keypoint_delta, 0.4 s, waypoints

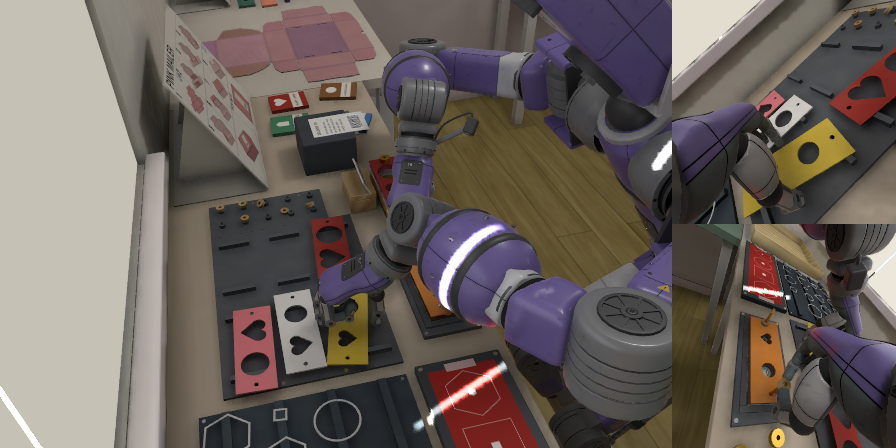R 89 670 774, 0 100 0, -28 0 -96, 4, tips 18 33 107, 18 59 108, 6 44 70, -10 41 62. L -26 697 627, 0 100 0, 100 0 -3, 43, tips 15 -7 124, 15 -86 126, 6 -44 75, -10 -40 66. Base. Camera 717, -4 63 77, 100 7 0

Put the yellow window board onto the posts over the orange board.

R500528500498499496501499505t500500500m500500499r500500499 L500503500491500501509500500t500494500i500507500m500500501r500500501 B500500500
